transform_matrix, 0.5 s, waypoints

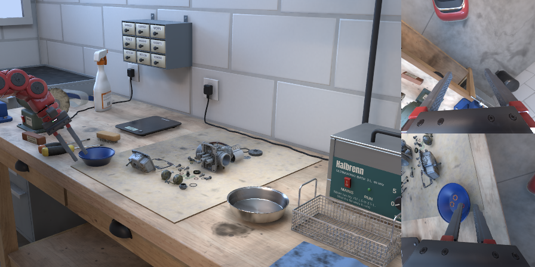R 520 -395 38, -3 -53 -85, -39 78 -48, 25. L 655 169 217, 0 0 -100, 0 100 0, 80. Camera -819 -814 526, 95 3 -30, 3 -100 0
right matrix: -0.919 -0.393 -0.029 0.520 -0.319 0.785 -0.531 -0.395 0.232 -0.479 -0.847 0.038; gripper: 0.025
left matrix: -1.000 0.000 -0.002 0.655 0.000 1.000 0.001 0.169 0.002 0.001 -1.000 0.217; gripper: 0.080

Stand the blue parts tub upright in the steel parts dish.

right matrix: -0.919 -0.392 -0.027 0.520 -0.319 0.784 -0.532 -0.400 0.230 -0.481 -0.846 0.033; gripper: 0.020
left matrix: -1.000 0.000 -0.001 0.655 0.000 1.000 0.001 0.169 0.001 0.001 -1.000 0.217
